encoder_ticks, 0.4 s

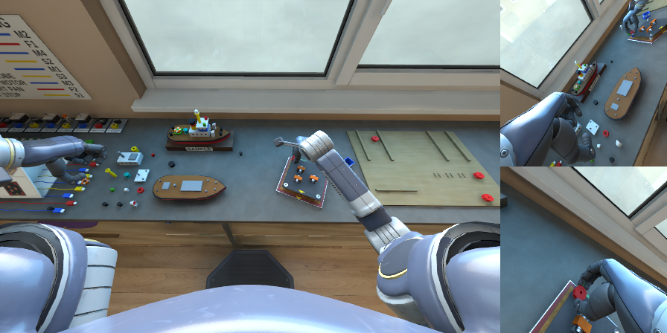R joints 50 37 -77 101 11 -81 47, 516 -186 55, 0 1 -100, 98 -21 0, 23, tips 15 28 124, 23 66 125, 6 66 125, -10 42 57, -22 41 52. L joints 102 64 -59 106 92 -94 -31, 344 420 232, 0 -1 -100, -88 48 0, 21, tips 17 -22 107, 17 -72 108, 6 -43 74, -10 -40 66, -21 -39 60. Torso joints 564. Base. Head 0 57. Camera 101 1 632, 54 0 -84, 0 -100 0
2615,2469,1173,3195,2173,1131,2583,23,15,28,124,23,66,125,6,66,125,-10,42,57,-22,41,52,3210,2776,1377,3256,3090,981,1696,21,17,-22,107,17,-72,108,6,-43,74,-10,-40,66,-21,-39,60,564,0,0,2048,2048,2700

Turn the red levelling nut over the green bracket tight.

2356,2492,1310,3075,2021,843,3021,9,15,31,124,23,65,124,6,65,125,-10,43,56,-22,42,51,3211,2775,1377,3257,3091,981,1697,21,17,-22,107,17,-72,108,6,-43,75,-10,-41,67,-21,-38,59,564,0,0,2048,2048,2700
